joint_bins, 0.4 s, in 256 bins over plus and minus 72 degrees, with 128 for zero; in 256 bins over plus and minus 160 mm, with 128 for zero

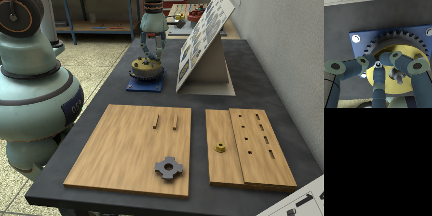R joints -24 13 127 -5 33 155, 326 153 944, -1 0 -100, -59 -81 1, 9, tips 0 -13 146, 13 4 147, -9 7 146. Torso joints 282. Base. Camera 443 -610 1246, -11 82 -57, 99 11 -3

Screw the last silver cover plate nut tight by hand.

128 127 128 128 129 128 26 128 126 128 130 130 128 125 130 128 128 128 128 128
